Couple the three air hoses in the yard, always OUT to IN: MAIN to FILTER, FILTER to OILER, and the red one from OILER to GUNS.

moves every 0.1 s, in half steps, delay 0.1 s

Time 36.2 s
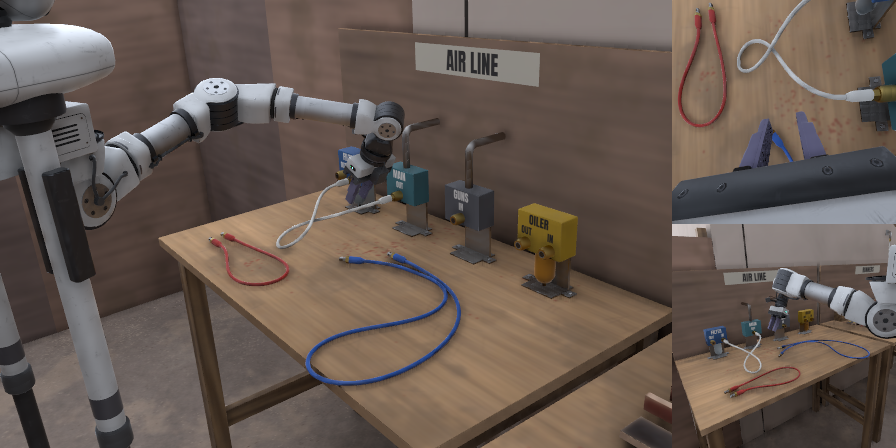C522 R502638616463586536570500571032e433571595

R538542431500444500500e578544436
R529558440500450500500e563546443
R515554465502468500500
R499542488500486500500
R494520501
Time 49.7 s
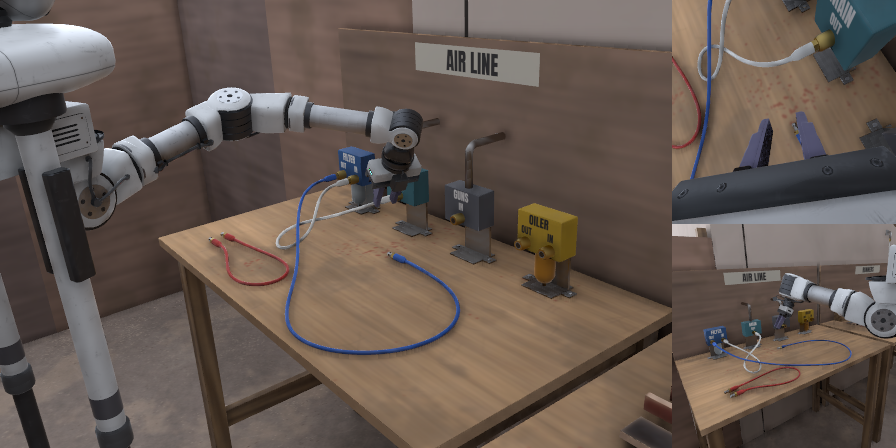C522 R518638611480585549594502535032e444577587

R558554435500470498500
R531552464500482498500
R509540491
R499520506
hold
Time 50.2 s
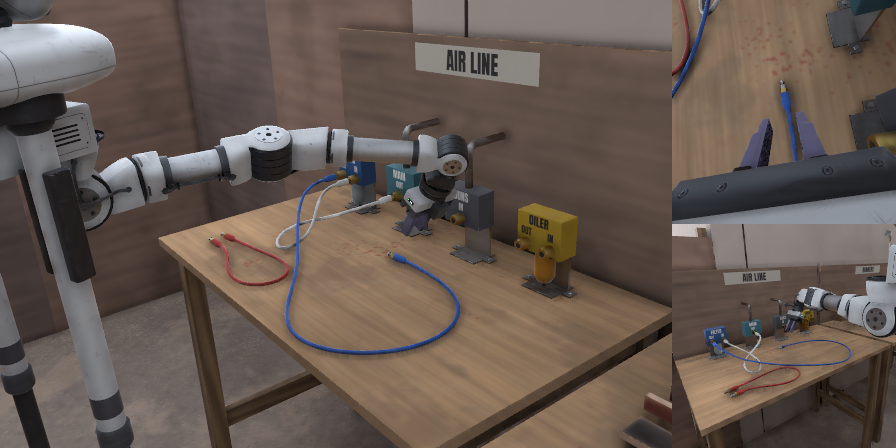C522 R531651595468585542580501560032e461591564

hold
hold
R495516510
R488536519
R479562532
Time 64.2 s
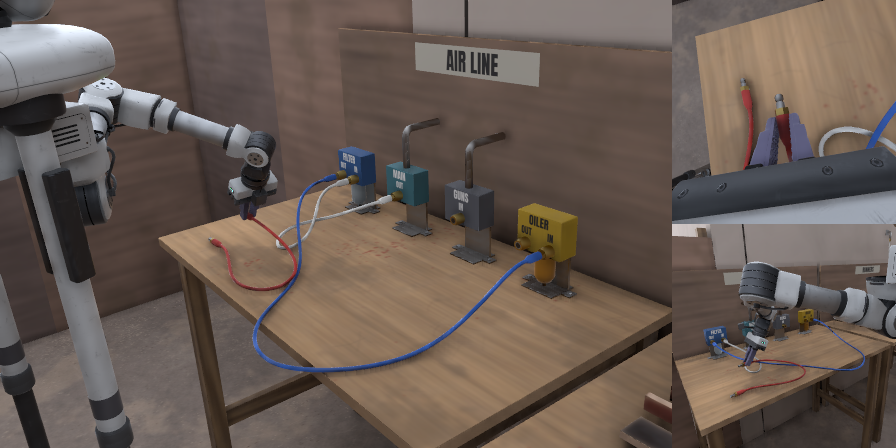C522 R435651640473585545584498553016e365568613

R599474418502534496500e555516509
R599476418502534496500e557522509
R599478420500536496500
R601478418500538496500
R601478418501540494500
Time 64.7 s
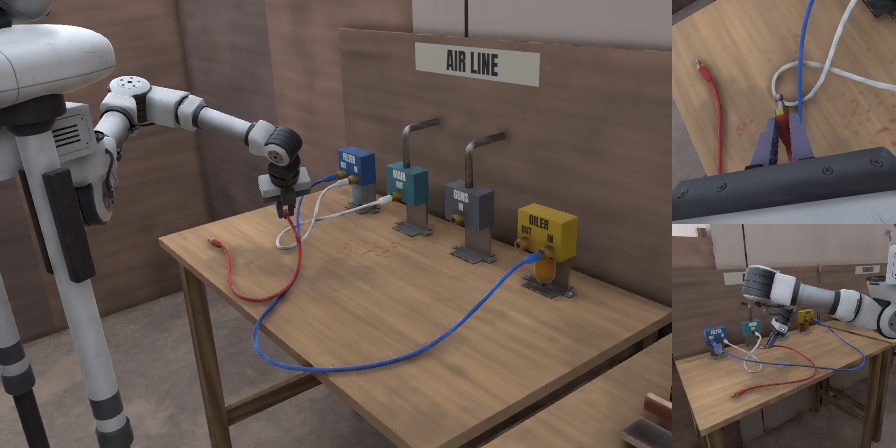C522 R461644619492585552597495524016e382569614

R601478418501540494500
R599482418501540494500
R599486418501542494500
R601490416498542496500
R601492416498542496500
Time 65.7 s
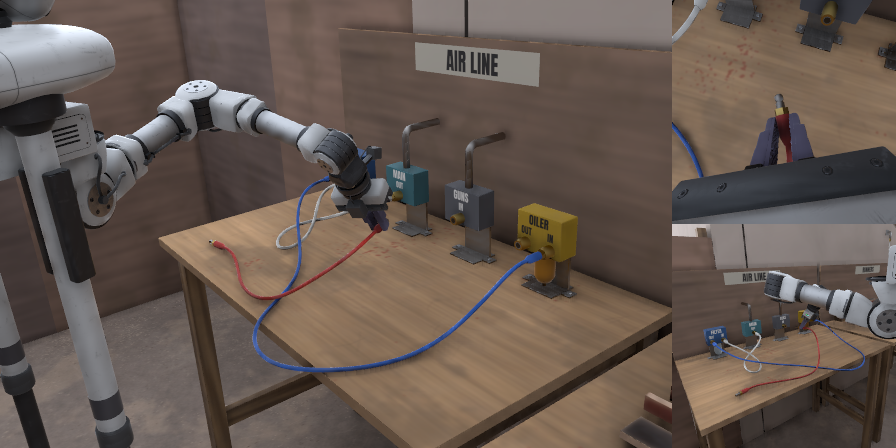C522 R514639576534585541588487454016e422572603

R599504416496536496500
R601506418496534496500e566516451
R605508423496530496500e567520445
R612510437496528496500
R616516454498526498500
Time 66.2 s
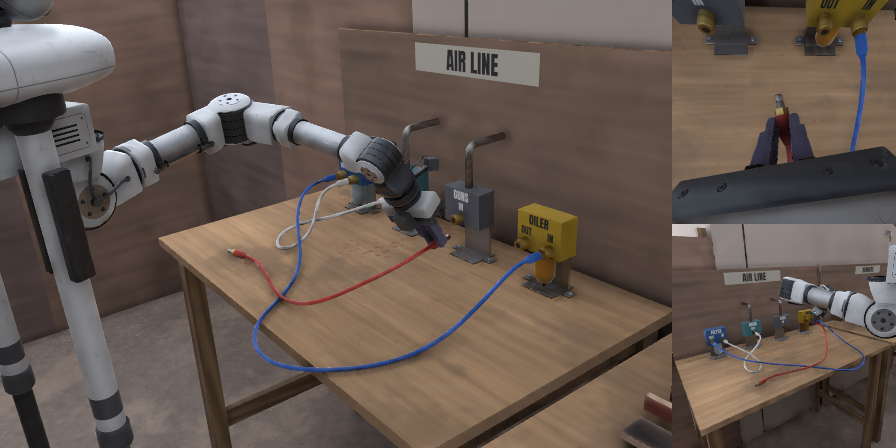C522 R544641552548584524567482427016e441578590

R614526483498520498500
R603530511498514498500
R574524524498508498500
R542516524
R519508516
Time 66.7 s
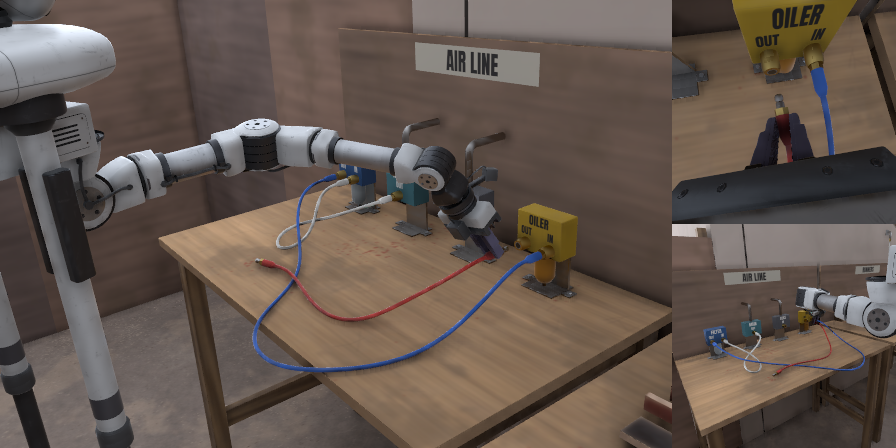C522 R569647550551584515555481419016e455589574

R505502508
hold
hold
R505500506
R513500511
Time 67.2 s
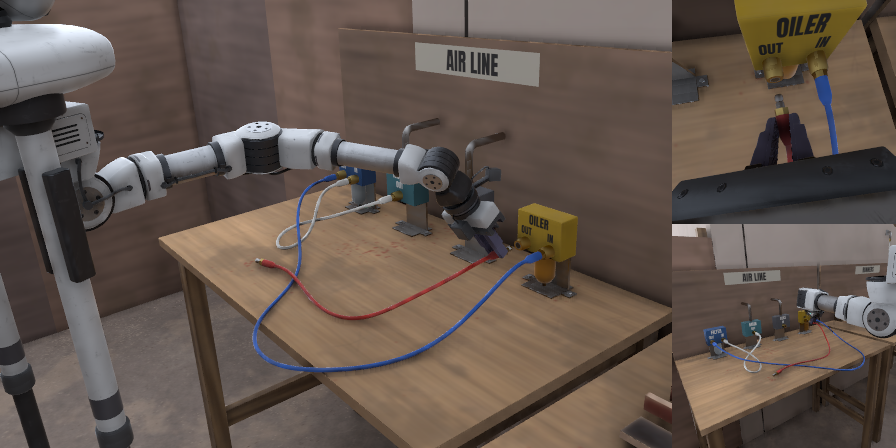C522 R571648551552584515555480419016e456590573

R515500511
R513500511
R513498511
R515498509
R517500509
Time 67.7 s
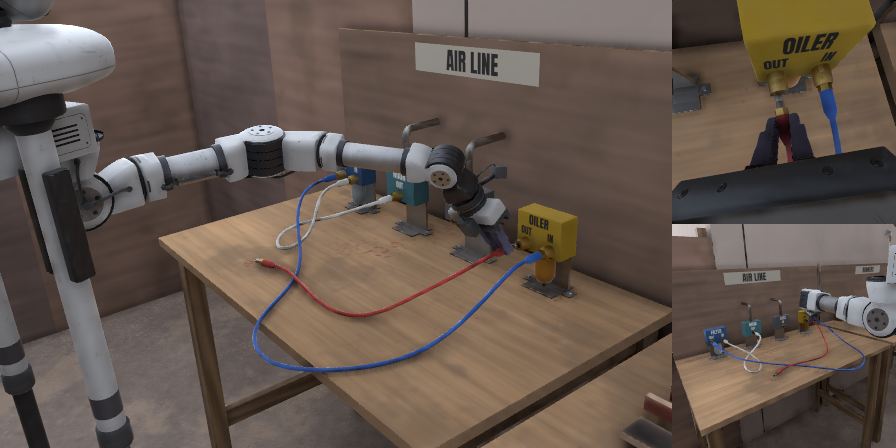C522 R574648554552584515555481419016e458591570

R517500513
R520498520
R526498524
R526498526
R528498530
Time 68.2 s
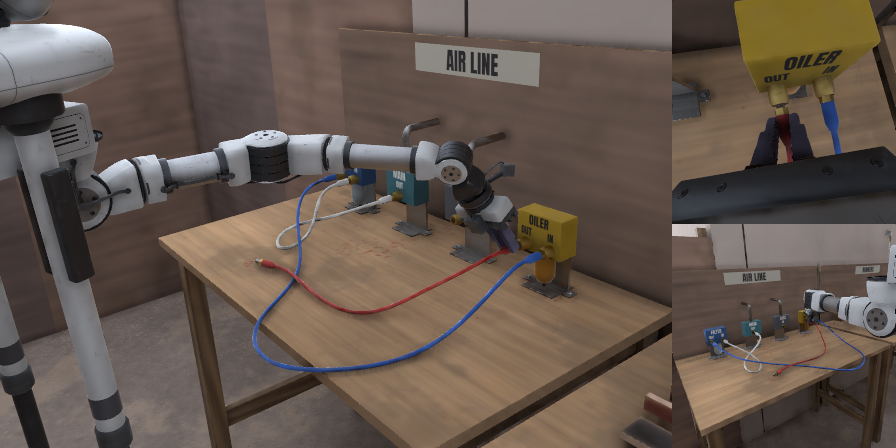C522 R578648556550586514555481419016e460593565

R528498530
hold
R515498517
R507498509
R502498502
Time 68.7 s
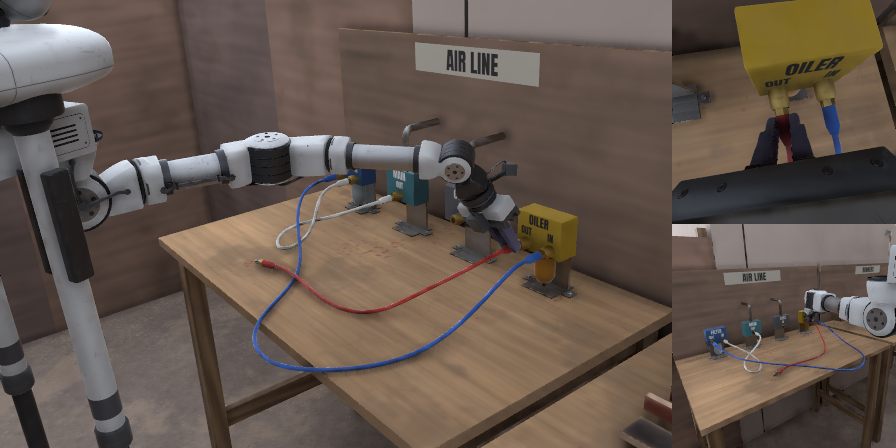C522 R579648557550586513555481419016e461593563

R496498500
R496498500
hold
hold
R498498502500500500516
R500496502
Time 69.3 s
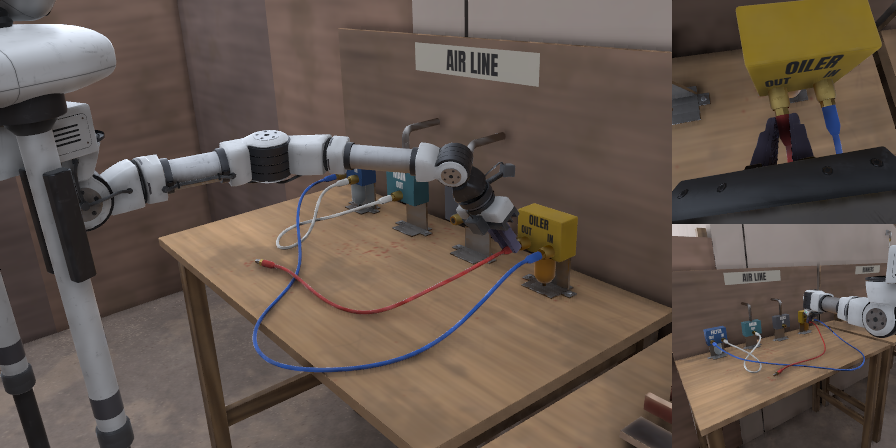C522 R579648557552584515555480419016e460592566

hold
hold
hold
hold
R500502500
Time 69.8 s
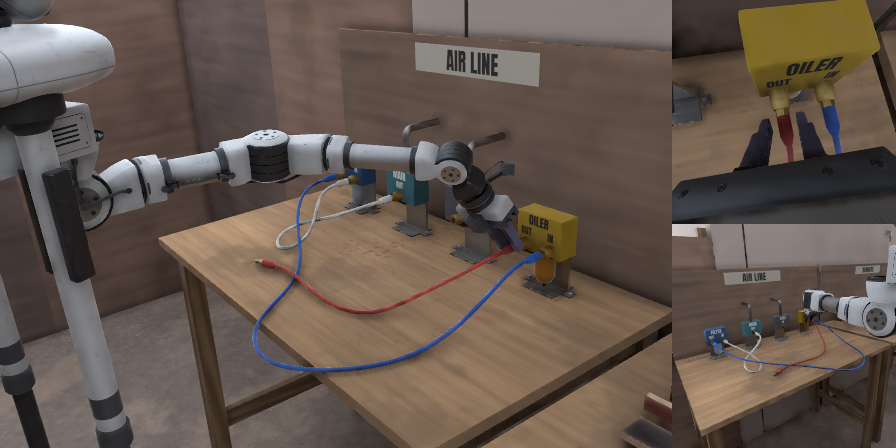C522 R579647557552584515555480419032e460592566

hold
hold
R490486497
R476470496
R446454503504506500500
R415450513510512503500
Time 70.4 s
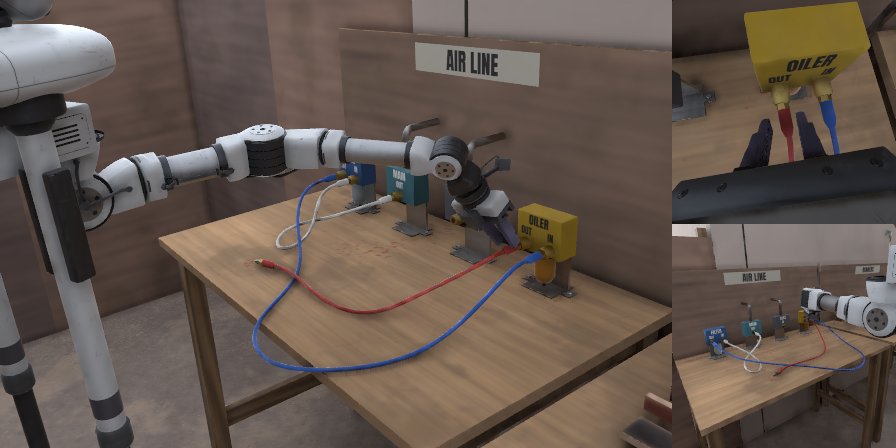C522 R575643557552584515555481418032e458590569

R389470531517516507500
R378492542527520512500
R375508550537522519500
R375516550542522528500
R377518552543522536500
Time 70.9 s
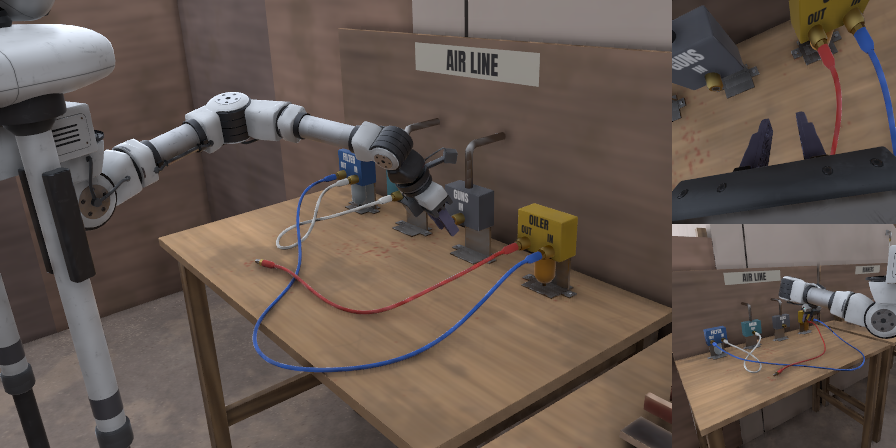C522 R545639566547584527540506409032e440577591

R379516552542524544500
R381516552538524551500
R383514550531522557500e475470508
R386514547523522560500e475492516
R386514547515524561500e472496518
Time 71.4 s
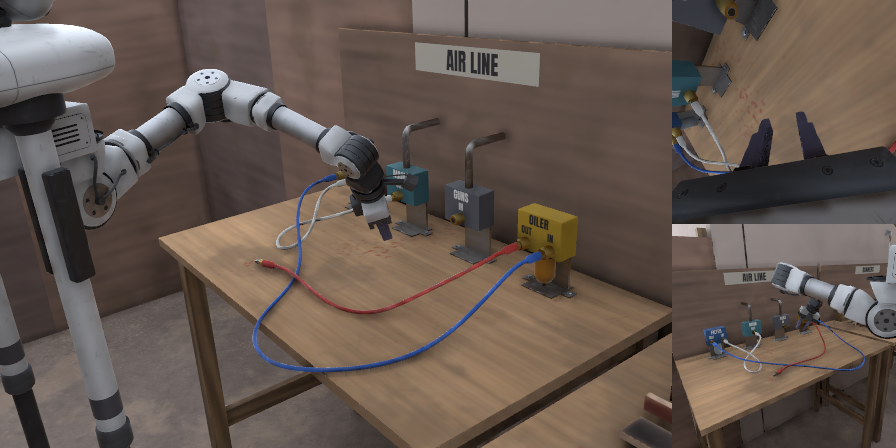C522 R516642578522586547512545412032e430566596

R384514548505524565500
R383514550495522564500
R382514548485522561500
R377516550477522556500
R377522552472522550500
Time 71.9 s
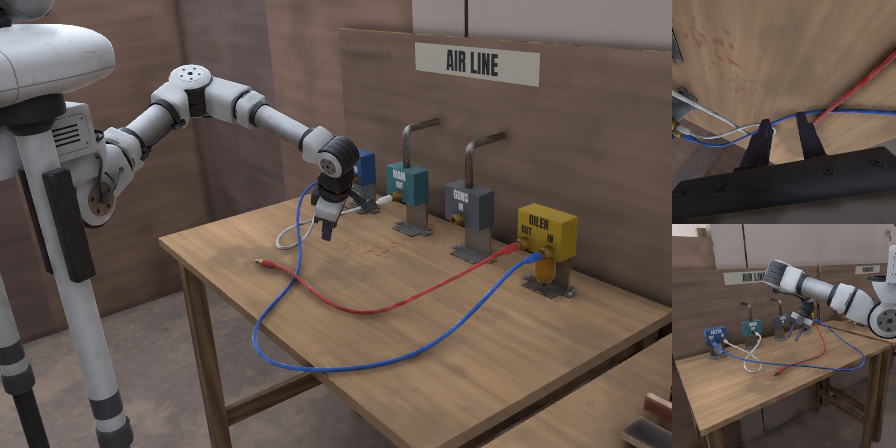C522 R485646591484587547466540415032e419564602

R379528550470520542500
R390542547471516532500
R406552542476512522500
R437552529485506513500
R471540514
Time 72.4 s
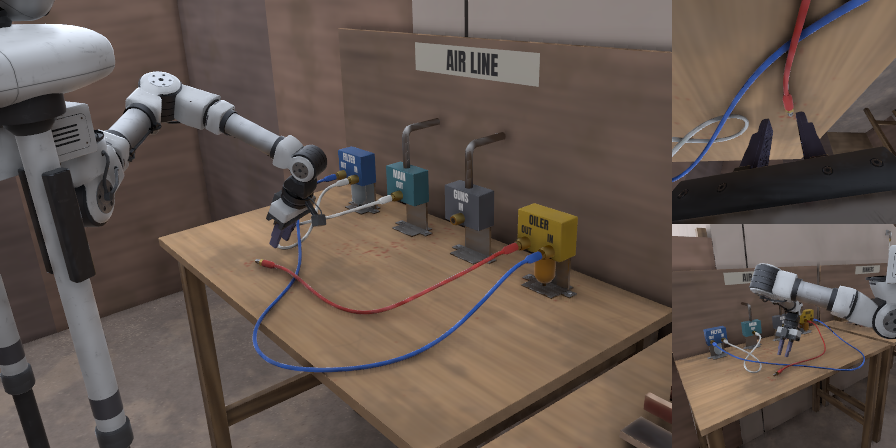C522 R453657604461587529443502418032e399568611

R492522505
hold
R500500500500500500500
hold
R498502500
R490516505500504500500
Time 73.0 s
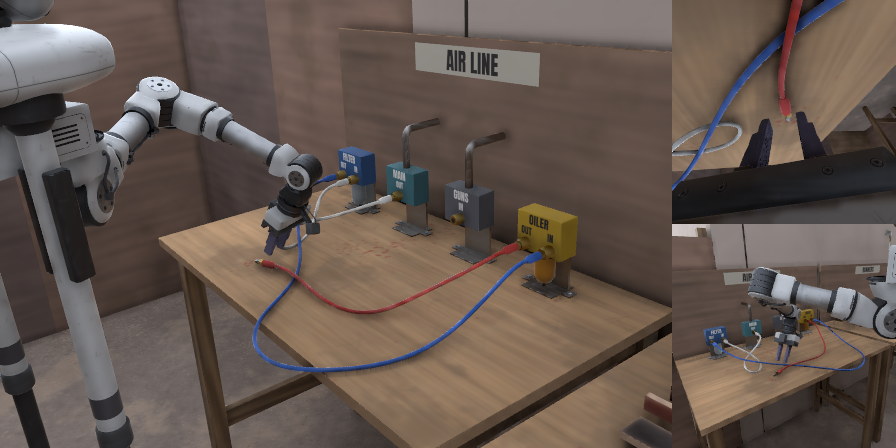C522 R451661606460587528443500418032e397570612

R481532510500506502500
R477542512500506502500
R477544514
R483534511
R489522507
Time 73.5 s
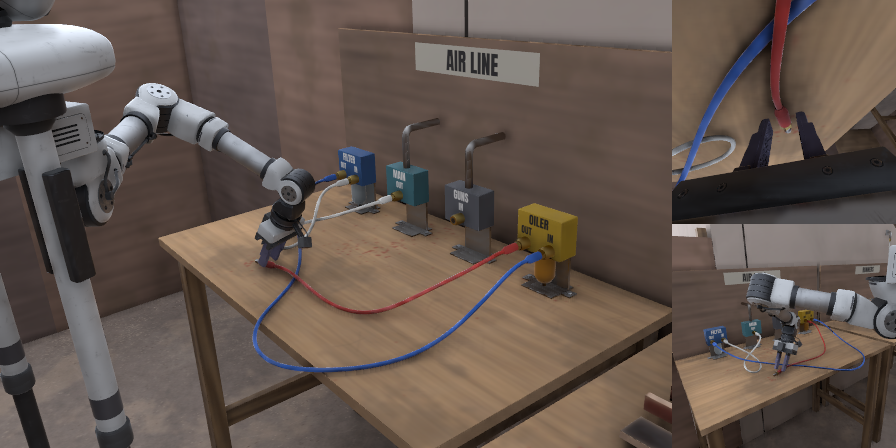C522 R446669608460587530440500420032e395574614

hold
hold
R500500500500500500469
hold
hold
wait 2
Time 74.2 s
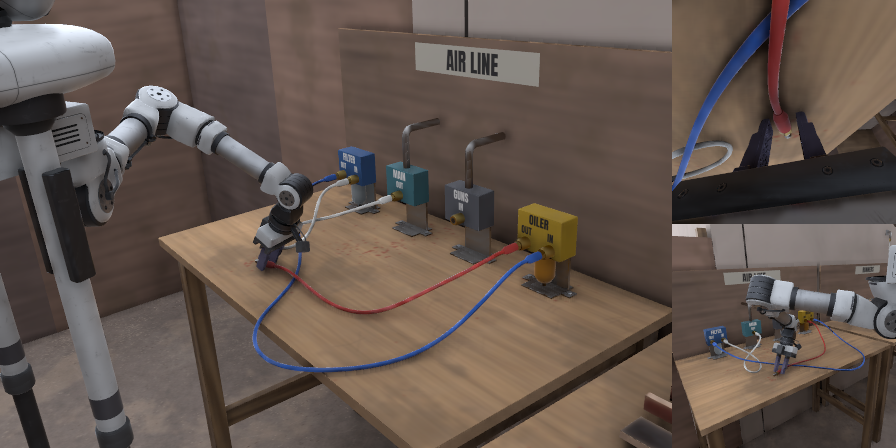C522 R445672609460587530440500420026e394575614

hold
hold
hold
R508486501
R518466498500504498500
R537438491500516498500
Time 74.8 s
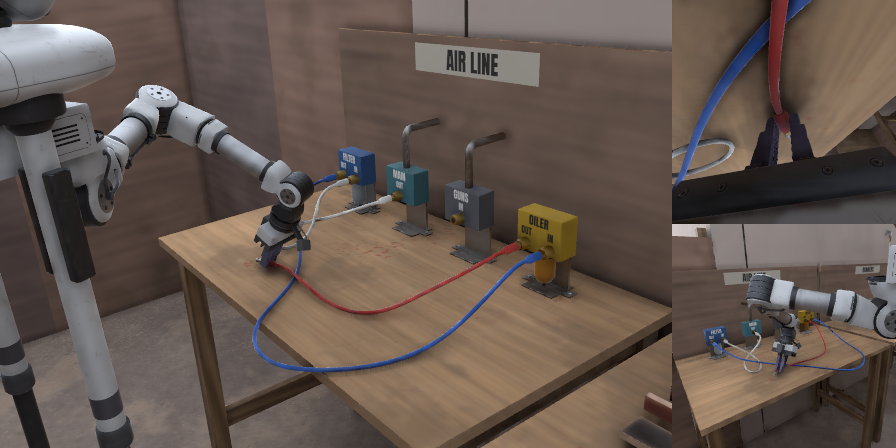C522 R446670609460587530440500420016e394575614

R555418487502532500500
R574414480502546500500
R586422475502556498500e530466482
R591436473502562496500e527498492
R591448473502562496500e527506494
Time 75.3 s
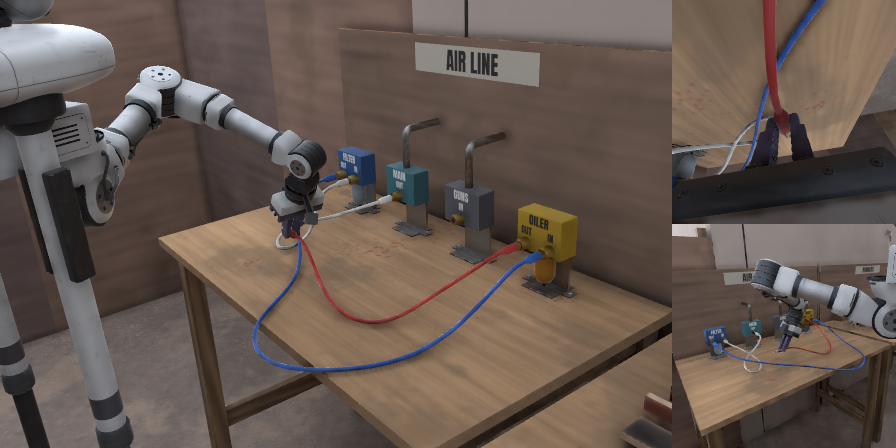C522 R462651605473587541417501444016e400564610

R589460471502562496500e527496490
R589468469502564496500e525496490
R587476469500564496500e518522502
R589484469500562496500e520530504
R591490470500562496500e520520500
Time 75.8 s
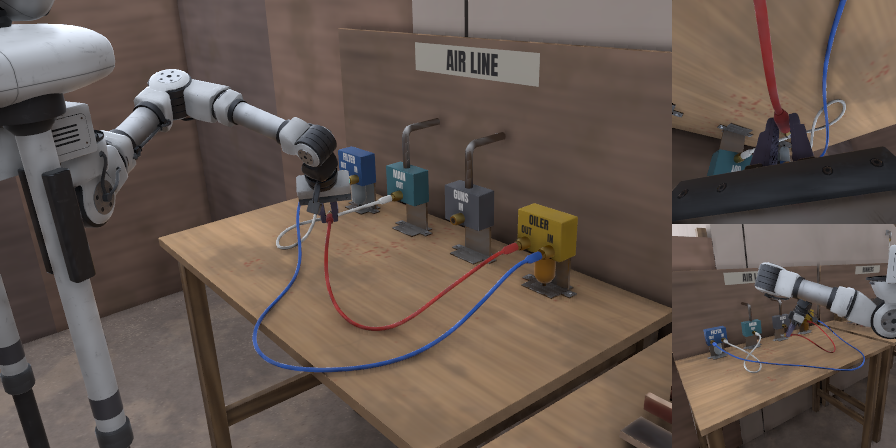C522 R486641597504587550400505500016e407566608

R593496468500564496500
R597502468498564496500
R601510470498564498500
R608518481498562498500
R615524494498558496500
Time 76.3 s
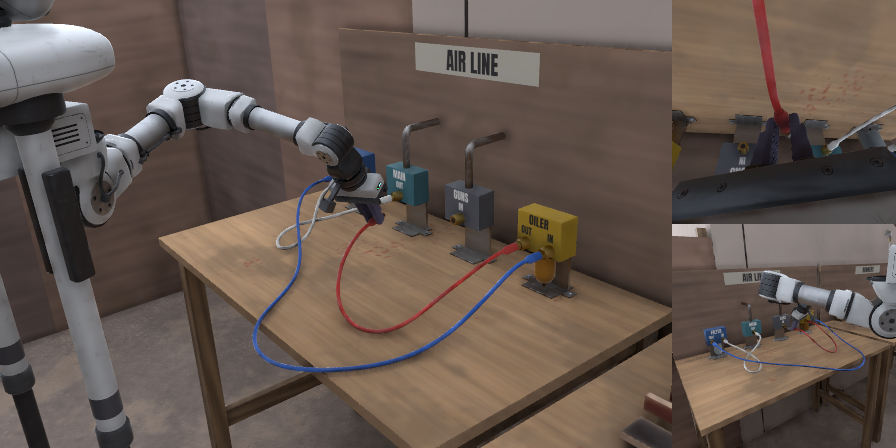C522 R515641588535587536420508560016e414572607

R611530515498548496500
R598532530498536498500
R568526530498520500500
R538518523
R517508513
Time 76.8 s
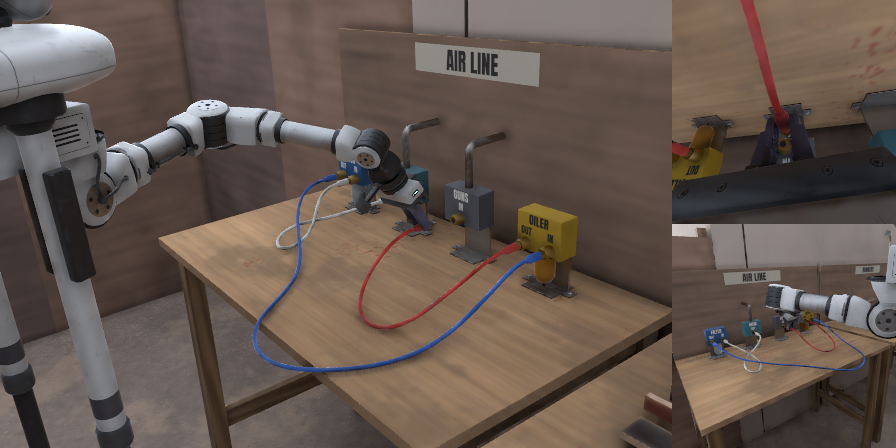C522 R539648592546586520445510583016e425583603

hold
hold
hold
R510498497
R523498492498502502500
R527500490
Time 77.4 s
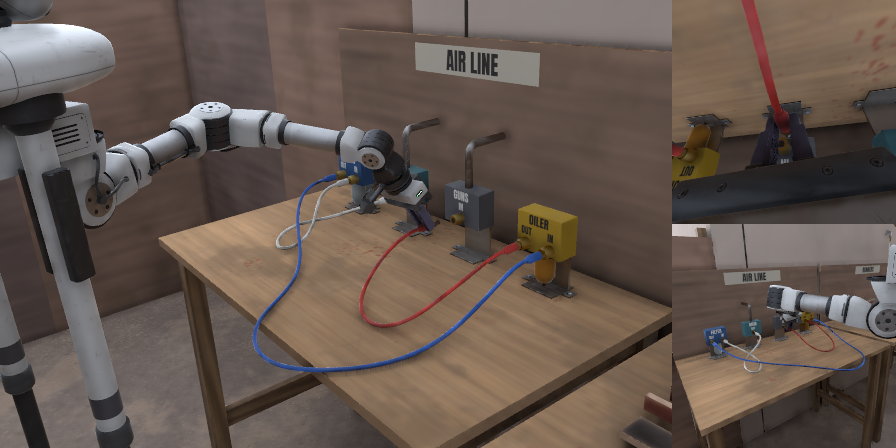C522 R540648594546586521444510583016e427584602

R524500496
R520498504
R515498507
R513500509
R513500511
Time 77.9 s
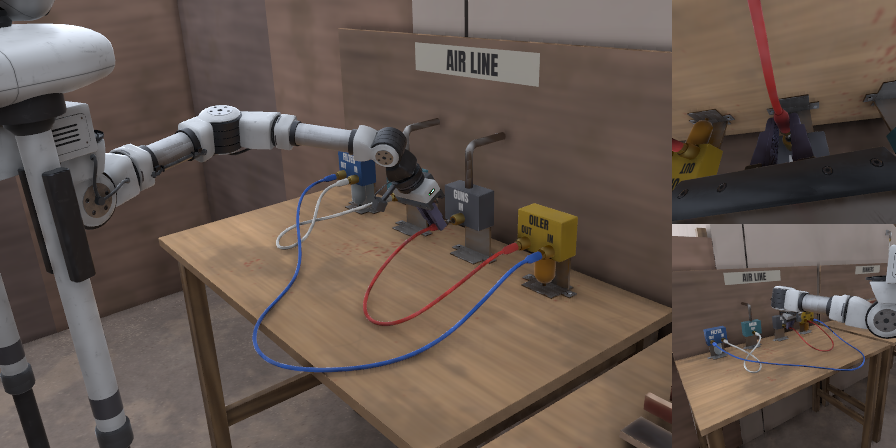C522 R547648593545587519445510583016e433585599

R515500511
R517498511
R519500516
R522500520502500498500
R522500522
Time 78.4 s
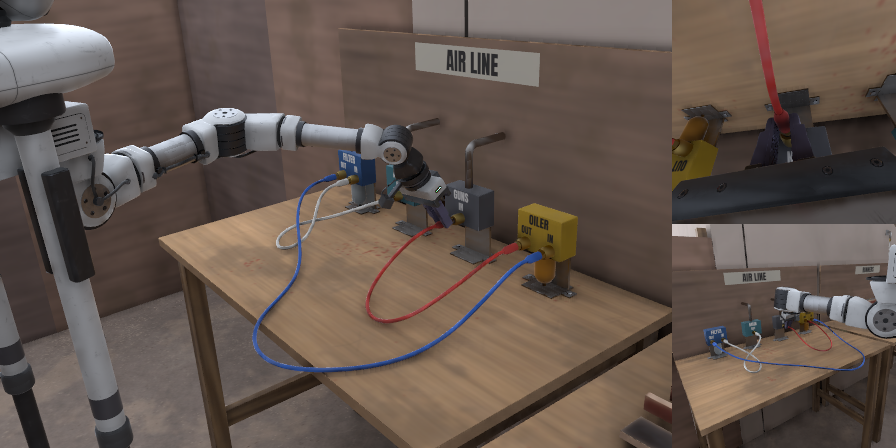C522 R551648595545587519445510583016e436587596

R526500524
hold
R518500520
R511500513
R505500506
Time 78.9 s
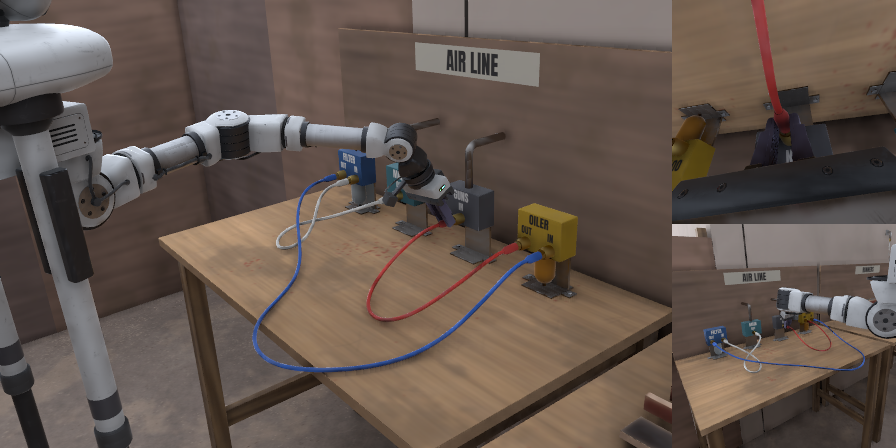C522 R552648596544588518445510583016e438587595

R500500502
R496500498
hold
hold
R496498500500500500516
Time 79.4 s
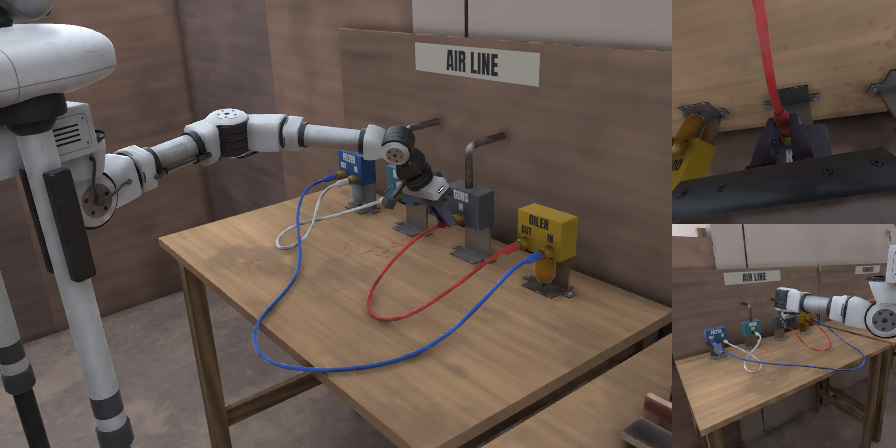C522 R552648596546586520445510583016e436587596

R498498500
hold
hold
R494492498
R490484495
R479462490
